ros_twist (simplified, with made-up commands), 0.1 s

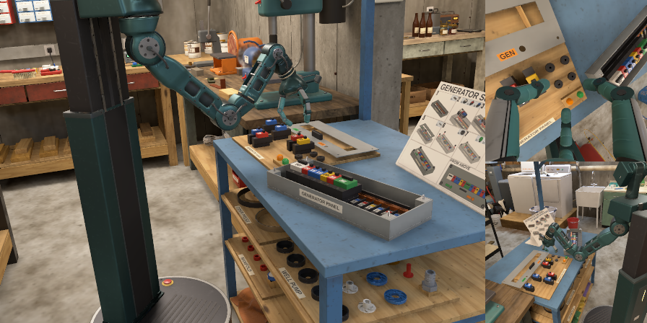R 477 293 150, 32 -30 -90, -25 -94 23, 62, tips 0 -39 153, 35 20 153, -34 19 152. Base. Camera 888 -1246 576, -36 87 -34, 93 36 -6

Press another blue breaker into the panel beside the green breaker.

twist: {linear: {x: -0.167, y: 0.244, z: 0.012}, angular: {x: -0.07, y: -0.07, z: -0.20}}
gripper: {position: 0.062}
thumb: {thumb_x: 0.000, thumb_y: 0.000, thumb_z: 0.000}
index: {index_x: 0.000, index_y: 0.000, index_z: 0.000}
middle: {middle_x: 0.000, middle_y: 0.000, middle_z: 0.000}
cmd_vel: {linear: {x: 0.000, y: 0.000}, angular: {z: 0.00}}
